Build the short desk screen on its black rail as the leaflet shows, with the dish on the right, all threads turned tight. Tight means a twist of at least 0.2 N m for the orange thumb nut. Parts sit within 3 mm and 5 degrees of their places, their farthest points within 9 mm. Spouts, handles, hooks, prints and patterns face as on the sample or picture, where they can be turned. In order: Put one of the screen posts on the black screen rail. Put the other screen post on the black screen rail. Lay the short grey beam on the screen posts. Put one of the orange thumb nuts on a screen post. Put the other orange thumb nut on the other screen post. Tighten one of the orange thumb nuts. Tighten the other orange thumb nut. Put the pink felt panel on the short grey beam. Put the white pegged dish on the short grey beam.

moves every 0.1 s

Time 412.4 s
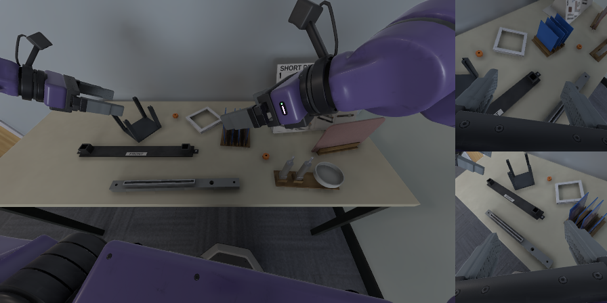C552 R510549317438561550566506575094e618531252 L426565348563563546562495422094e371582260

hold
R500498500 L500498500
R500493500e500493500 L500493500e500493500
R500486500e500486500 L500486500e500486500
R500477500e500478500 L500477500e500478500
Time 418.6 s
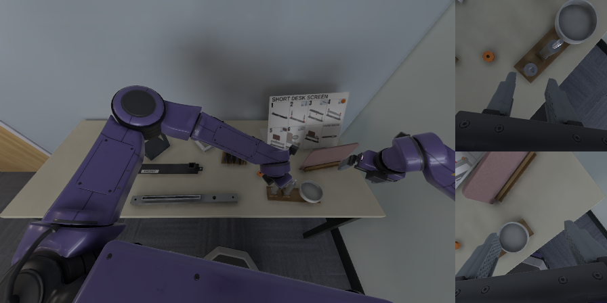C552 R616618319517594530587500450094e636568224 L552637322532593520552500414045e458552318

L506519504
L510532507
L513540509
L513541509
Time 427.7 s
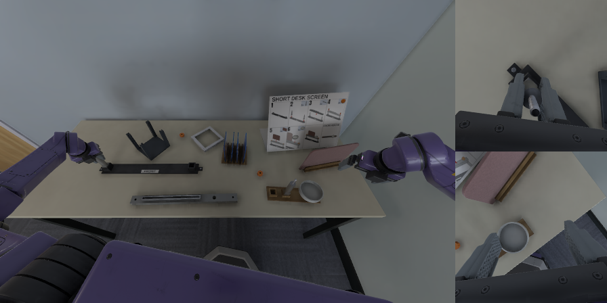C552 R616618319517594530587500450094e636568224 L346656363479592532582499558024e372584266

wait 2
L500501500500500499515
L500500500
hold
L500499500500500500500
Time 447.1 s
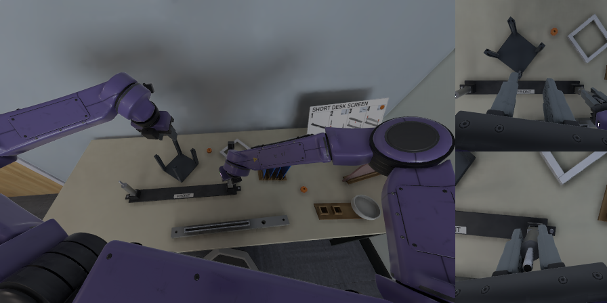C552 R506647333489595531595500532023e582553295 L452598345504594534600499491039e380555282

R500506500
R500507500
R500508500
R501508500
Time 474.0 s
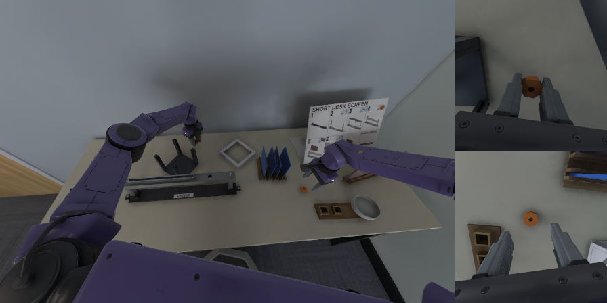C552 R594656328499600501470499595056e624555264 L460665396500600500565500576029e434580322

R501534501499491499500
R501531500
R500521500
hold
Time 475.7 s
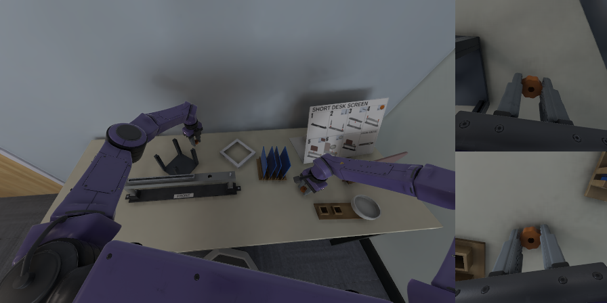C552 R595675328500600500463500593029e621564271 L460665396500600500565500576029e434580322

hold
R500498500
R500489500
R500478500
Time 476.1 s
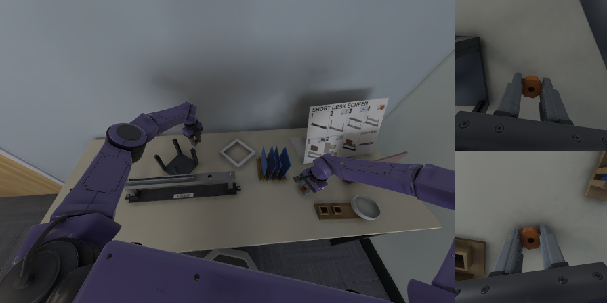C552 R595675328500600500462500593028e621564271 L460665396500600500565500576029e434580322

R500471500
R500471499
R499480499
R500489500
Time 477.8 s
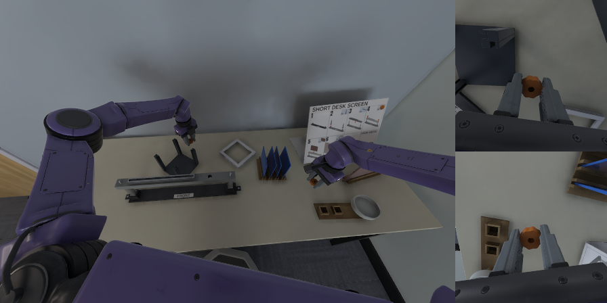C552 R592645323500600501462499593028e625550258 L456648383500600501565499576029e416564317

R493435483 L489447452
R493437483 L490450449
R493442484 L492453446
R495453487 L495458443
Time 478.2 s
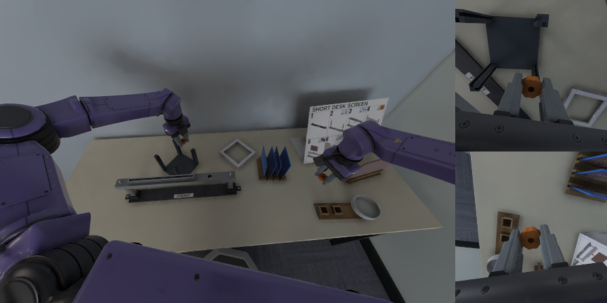C552 R590626318500600501462499593028e627544248 L453633368500600501565499576029e402554307

R496465491 L497462440
R498479495 L499466441
R499489498 L500470444
L501476454
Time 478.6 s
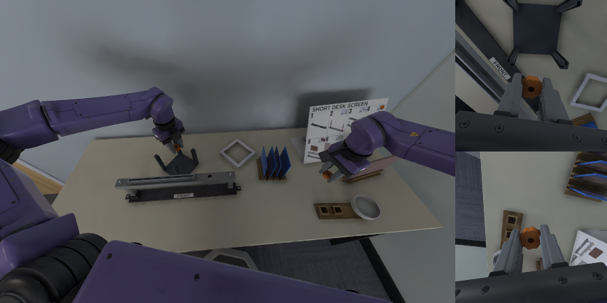C552 R589619316500600500462500593028e627541245 L452622350500600501565499576029e391550296

L500482465
L500489478
hold
hold
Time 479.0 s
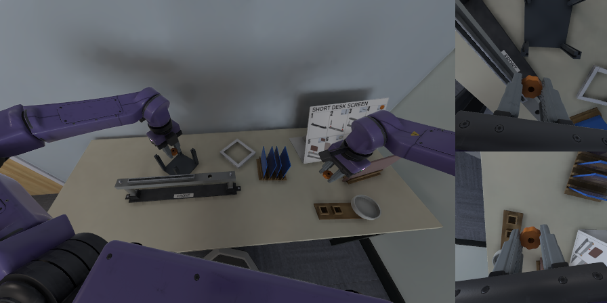C552 R589618316500600500462500593028e627541245 L452619343500600500565500576029e387550291

hold
hold
B500500501
B500500510
B500500527
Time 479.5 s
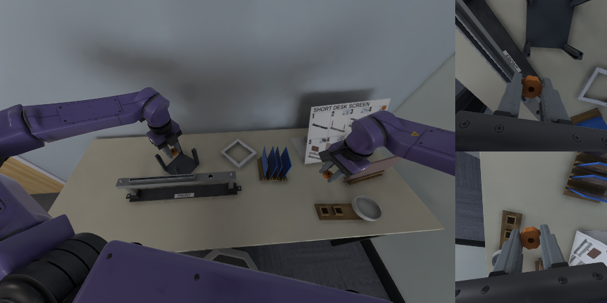C552 R589619317500600500462500593028e627541243 L452618343500600500565500576029e387550292

L499500500 B500500546
R498499501500500499500 B500500558
R497499501 L497500500 B500500563
B500500560
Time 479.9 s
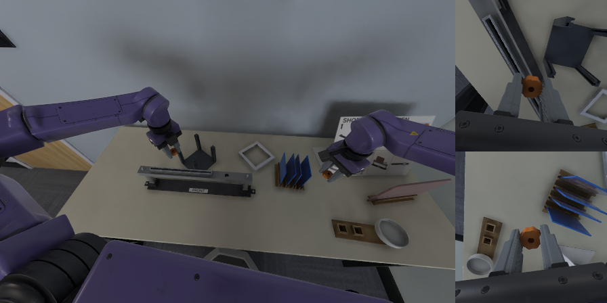C552 R589618317500600500462500593028e628541242 L452619343500600500565500576029e389550294

B500500549
B500500532
R502500499 B500500513
L503500500
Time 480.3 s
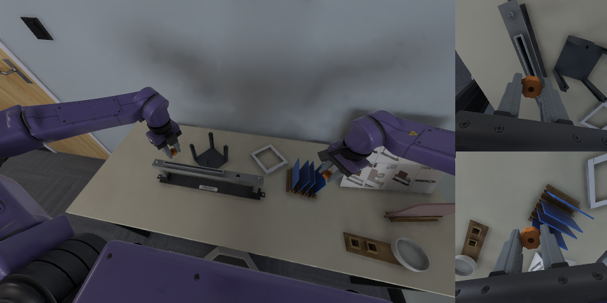C552 R589618317501600500462500593028e627541245 L452618343500600500565500576029e387551291

R502500499 L502500500
hold
R500500499
hold
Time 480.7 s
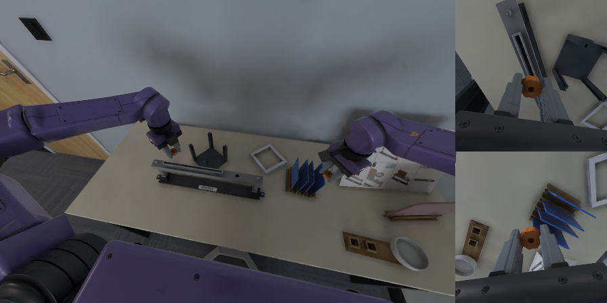C552 R589618316500600500462500593028e627541245 L452619343500600500565500576029e387550291

hold
hold
R499500500 L499500500
R490501501 L490503501500499500500
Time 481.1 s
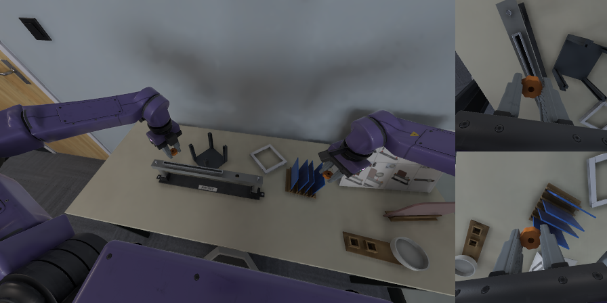C552 R589619316500600500463500593028e627541245 L452619343500600500565500576029e387550291

R478503503500499500500 L477507503500497500500
R463505505 L461513505500494500500
R450507507500498500500 L448517506500493500500
R440509509 L442520507500492500500
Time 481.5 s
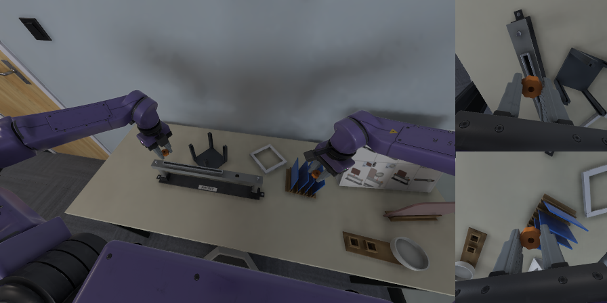C552 R579620318501600500461500592028e624539251 L440622345501600500561499579029e382555287

R435510509500497501500 L443521506500492500500
R432510509500497501500 L457521505500494501500
R432510509500497501500 L472519503500496501500
R432511510500497501500 L487514501
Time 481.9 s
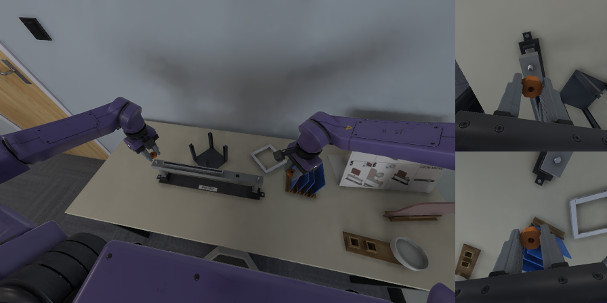C552 R558623321501600500459501591028e614536265 L428628346500600500556500583029e377562280

R433511510
R436511509501497502500
R442511507
R457513505
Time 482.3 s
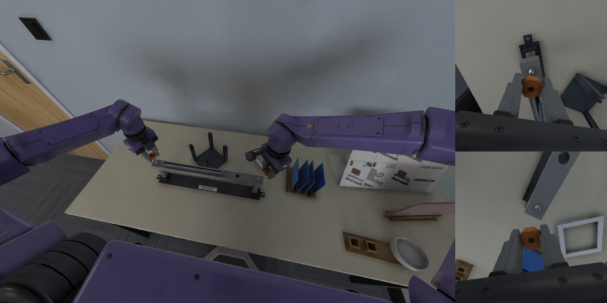C552 R539627324500600500456500590028e602537278 L427630346500600500556500583029e377563279

R474514503500499501500
R488511502
hold
hold
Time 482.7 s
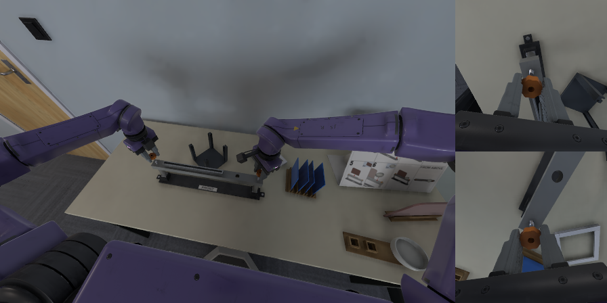C552 R534630325500600500456500590028e597539282 L427630346500600500556500583029e377563279

hold
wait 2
R500502500 L500502500
R500505500 L500505500
R500507500 L500507500
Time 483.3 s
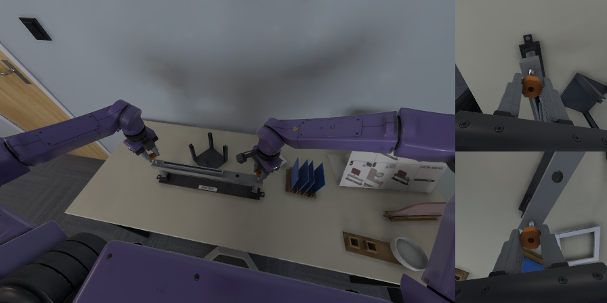C552 R534630325500600500456500590028e597540283 L427630346500600500556500583029e377563280

R500507500 L500508500
R500507501501500500500 L500508500
R501508501 L500508500
R501508500 L500507500
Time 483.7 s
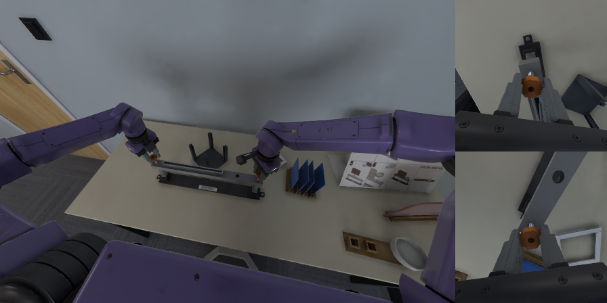C552 R534633325500600500456500590028e597541283 L427633346500600500556500583029e377564280

R501508500 L500508500
R500508500 L500508500
R500508500 L500508500
R500508500 L500507500
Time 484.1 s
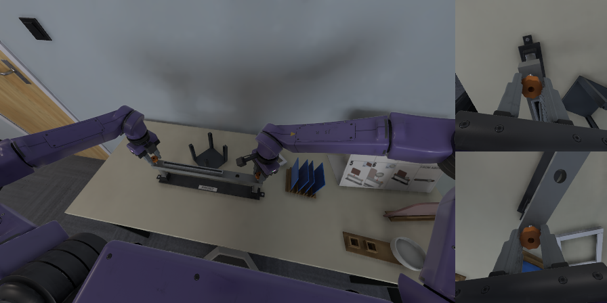C552 R535635325500600500456500590028e597542284 L427635346500600500556500583029e377564280

R500508500 L500507500
R500508500 L500508500
R500508500 L500508500
R500507500 L500507500
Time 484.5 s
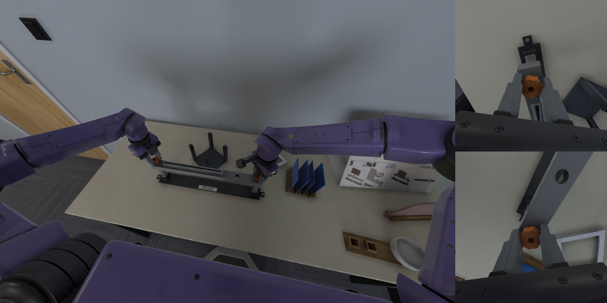C552 R535638325500600501456499590028e597543285 L426638346500600500556500583029e377564281

hold
hold
R500500500 L500500500
hold
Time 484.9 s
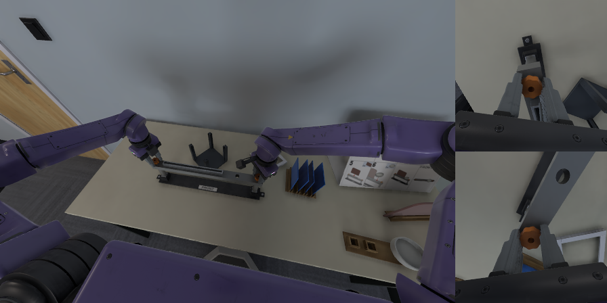C552 R535639326500600501456499590028e596543285 L426639347500600500556500583029e377564281

hold
hold
hold
hold
R500500500500516500500 L500500500500516500500
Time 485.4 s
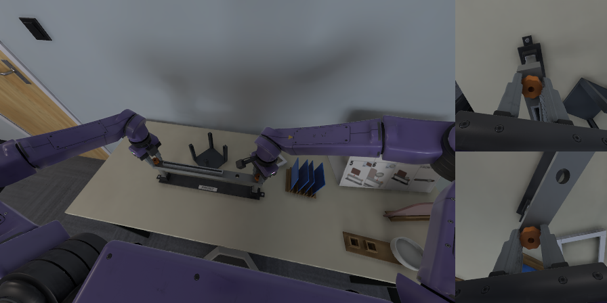C552 R535639325500600501456499590028e596543285 L426639346500600500556500583029e377564281

R501500500500533500500 L500500500500532500500
R500500500500551500500 L500500500500550500500
R500500500501562500500 L500500500500561500500
R500500500501568500500 L500500500500568500500
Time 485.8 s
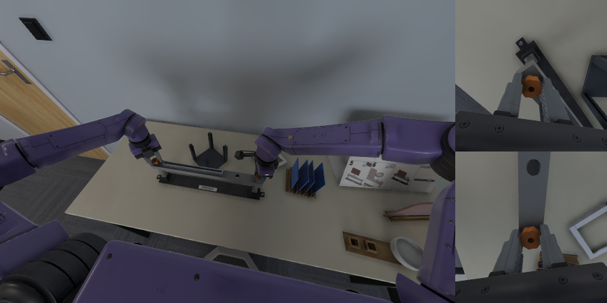C552 R535639325500600500506500600028e596544285 L426639346500600500589500545029e377563281

R500500500501570500500 L500500500500570500500
R500500500501571500500 L500500500500571500500
R500500500501572500500e498498500 L500500500500571500500
R500500500501572500500 L500500500500572500500
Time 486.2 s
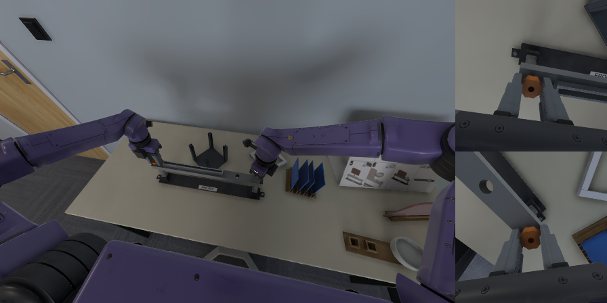C552 R535639325500600500573500569028e597544285 L426639346500600500596500472029e378562281

R500500500501572500500 L500500500500572500500
R500500500500572500500 L500500500500572500500
R500500500500572500500 L501500500500572500500
R500500500500573500500 L501500500500572500500
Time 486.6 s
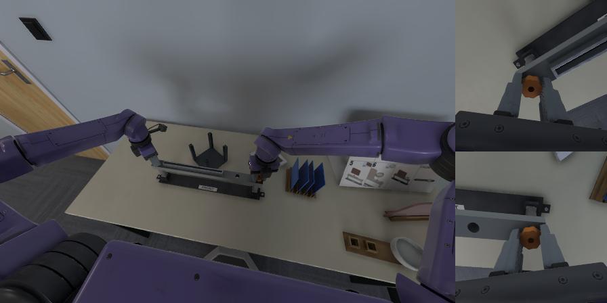C552 R534639325500600500600500499028e597544285 L427639346500600500550500413029e378561282

R500500500500573499500e498497500 L501500500500572500500
R500500500500573499500 L500500500500572500500
R500500500500572500500 L500500500500572500500
R500500500500572500500 L500500500500572500500
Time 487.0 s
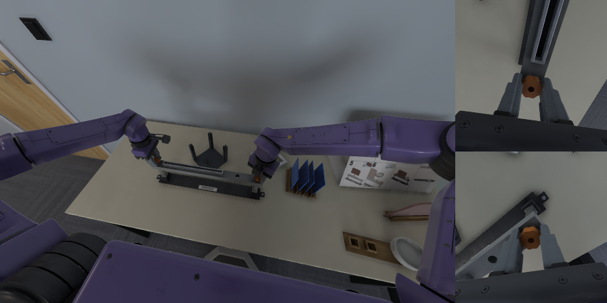C552 R534639325500600500571500430028e596543285 L427639346500600500476500403029e379559282

R500500500500572500500 L500500500500572500500
R500500500500572500500 L501500500500572500500
R500500500499571500500e499498500 L501500500500571500500
R500500500499567500500 L500500500500566500500
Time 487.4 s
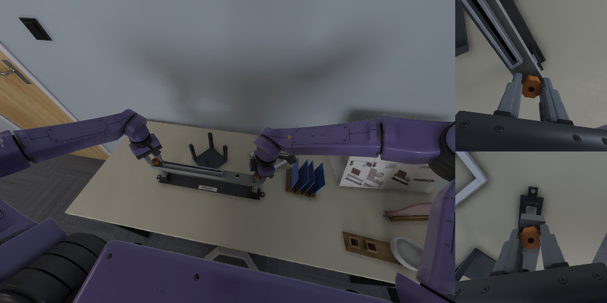C552 R534639325500600500503500400028e596544285 L427639346500600500416499446029e380557283

R501500500499559500500 L500500500500558500500
R500500500499542500500 L500500500500541499500
hold
hold
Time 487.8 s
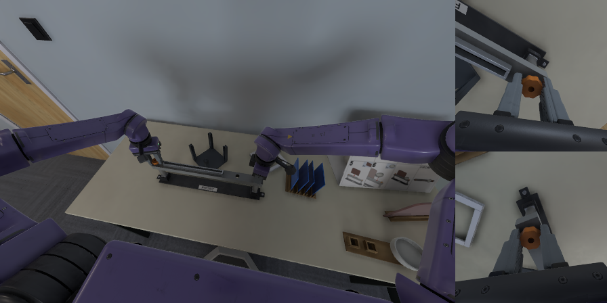C552 R534639325500600499460499408028e596543285 L427639346500600500401500486029e380556283

hold
hold
hold
R501500499501501500510 L501500500500501500510
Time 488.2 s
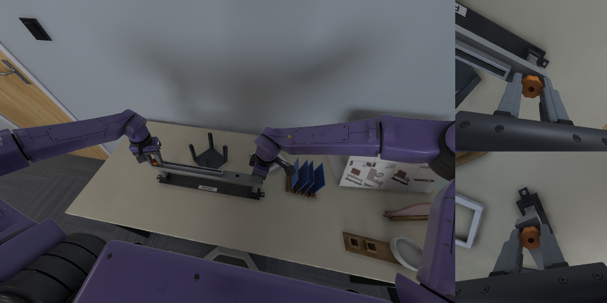C552 R534639325500600499459499409034e596543285 L427639346500600500401500488029e380556283

R501500499501498500508 L500500500500498500508
R501500500501484500500 L500500500500484500500
R500500500500466500500 L500499500501466500500
R500500500500447500500 L500499500501447500500
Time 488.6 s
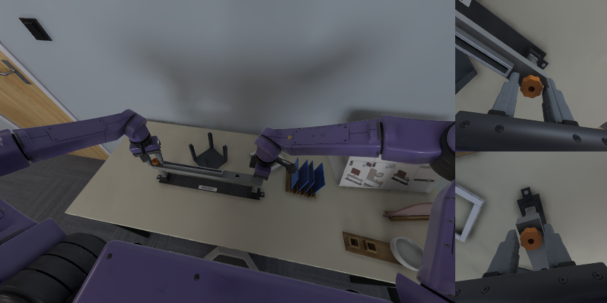C552 R534639325500600500477500403036e596543285 L426639346500600500405500469037e380556283

R500500500500435500500 L500500500500435500500
R500500500500428500500 L500500500500428500500
R500500500500425500500 L500500500500425500500
R500500500500424500500 L500500499500424500500
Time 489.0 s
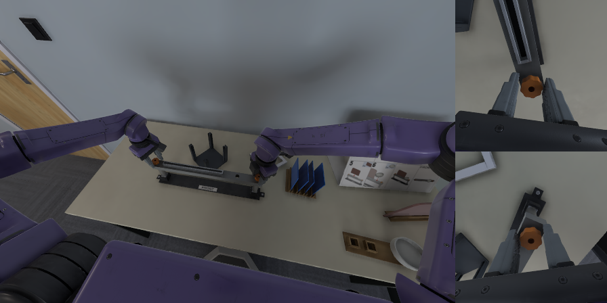C552 R534639325500600500549500413036e596544285 L426639346500600500452500412037e379557283

R500499500500424500500 L500500499500424500500
R500499500500423500500 L500500500501424500500
R501500500500423500500 L500500500501423500500
R501500500500423500500 L500500500501423500500
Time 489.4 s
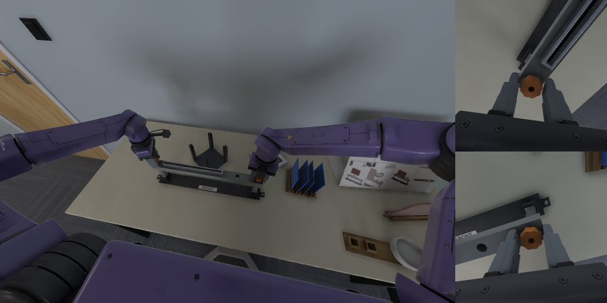C552 R535639325500600500597500476036e597544285 L426639346500600500530500405037e379559282

R500500500500423500500e498499500 L501500500500423500500
R500500500500423500500 L500500500500423500500
R500500500500424500500 L500500500500424500500
R500500500500424500500 L500500500500424500500
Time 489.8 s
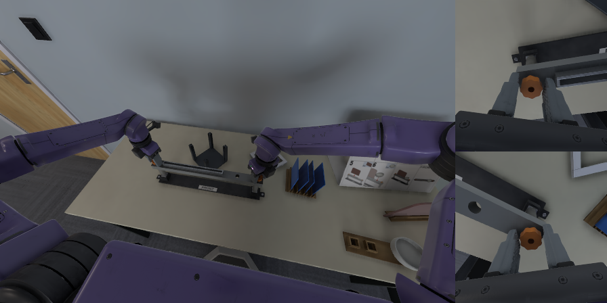C552 R535639325500600500584500554036e596544285 L426639346500600500590500457037e378561282

R500500500500424500500 L500499500500424500500
R500500500500423500500 L500500499500423500500
R500500500500423500500 L500500500500423500500
R500500500500423500500 L500500500500423500500
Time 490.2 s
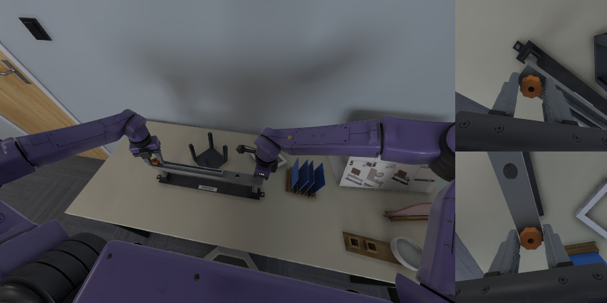C552 R534639325500600500518500598036e597544285 L426639346500600500593500536037e378562281

R500500500500423500500 L500500500500423500500
R500500500500423500500e499499500 L500499500500423500500
R500500500500424500500 L500500500500423500500
R500500500500424500500 L501500500500424500500
